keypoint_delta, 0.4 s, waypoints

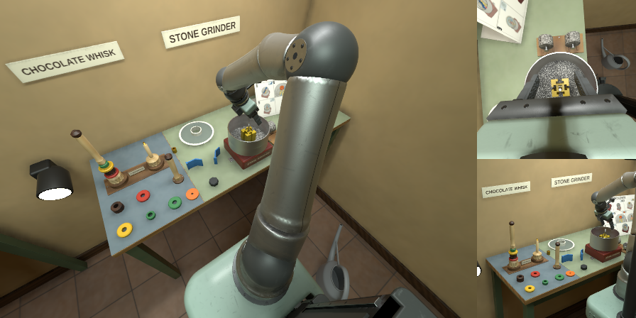R 59 502 630, 41 87 28, 56 0 -83, 71. Camera 700, 0 78 63, 100 0 0

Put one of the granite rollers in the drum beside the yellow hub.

R582502575444519485457525469
